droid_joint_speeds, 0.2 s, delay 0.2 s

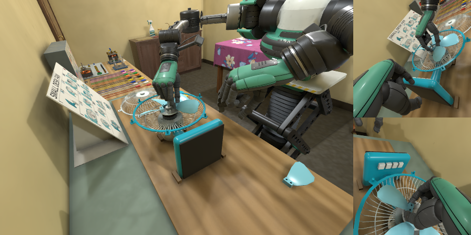R joints 97 43 -93 94 91 -46 12, 564 -59 975, -6 15 -99, 76 65 5, 7, tips 15 32 124, 15 64 125, 7 45 63, -10 42 56, -22 42 51. L joints 100 68 -90 112 99 -41 -8, 522 148 1036, 16 -19 -97, -63 73 -25, 18, tips 15 -24 125, 15 -70 126, 7 -43 74, -10 -40 66, -21 -40 59. Torso joints 258. Base. Camera 773 372 1246, -36 -74 -57, -87 48 -9

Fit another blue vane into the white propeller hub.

[-0.04, -0.02, -0.01, -0.02, -0.03, 0.04, 0.00, 1.00, 0.000, 0.000, 0.000, 0.000, 0.000, 0.000, 0.000, 0.000, 0.000, 0.000, 0.000, 0.000, 0.000, 0.000, 0.000, 0.00, 0.00, 0.00, 0.00, 0.01, 0.00, -0.01, 0.81, 0.000, 0.000, 0.000, 0.000, 0.000, 0.000, 0.000, 0.000, 0.000, 0.000, 0.000, 0.000, 0.000, 0.000, 0.000, 0.000, 0.000, 0.000, 0.00]
